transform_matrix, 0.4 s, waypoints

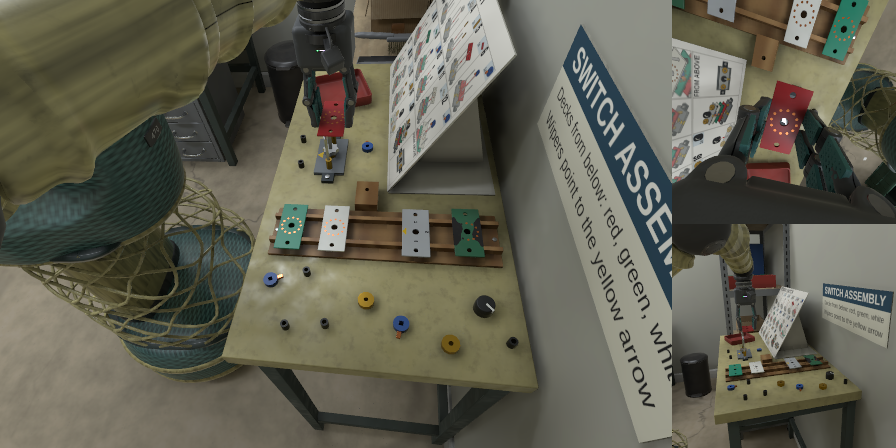R 568 -32 143, 0 -1 -100, -100 5 0, 44. Camera 643 -550 521, -11 59 -80, 99 7 -8
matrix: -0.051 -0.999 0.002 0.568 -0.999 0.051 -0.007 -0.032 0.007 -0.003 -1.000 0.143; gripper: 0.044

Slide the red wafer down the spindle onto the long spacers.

matrix: -0.042 -0.999 -0.007 0.550 -0.999 0.042 -0.006 0.004 0.006 0.006 -1.000 0.129; gripper: 0.038
